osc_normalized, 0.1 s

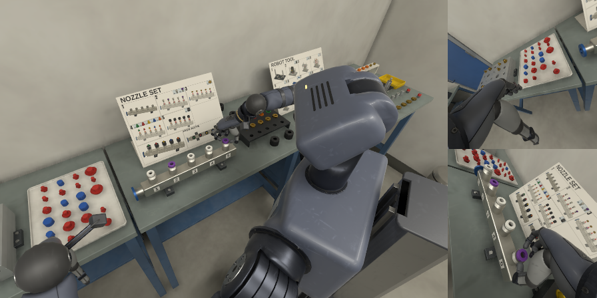R 447 -242 99, 0 0 -100, 95 32 0, 20, tips 17 23 107, 17 71 108, 6 44 65, -10 42 58, -22 41 53. L 471 389 168, 0 0 -100, -100 0 0, 96, tips 15 12 123, 21 -106 124, 4 -106 125, -13 -107 122, -28 -104 102. Base. Camera 56 359 761, 39 -60 -70, -83 -56 1

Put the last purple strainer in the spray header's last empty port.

[0.000, 0.000, 0.029, 0.000, 0.000, 0.000, 0.51, 0.001, 0.007, -0.006, -0.001, -0.002, -0.006, 0.000, 0.000, 0.009, 0.000, 0.000, 0.000, 0.002, -0.006, 0.008, 0.000, 0.000, 0.000, 0.000, 0.000, 0.000, -1.00, 0.000, 0.000, 0.000, 0.000, 0.000, 0.000, 0.000, 0.000, 0.000, 0.000, 0.000, 0.000, 0.000, 0.000, 0.000, 0.000, 0.000, 0.000]
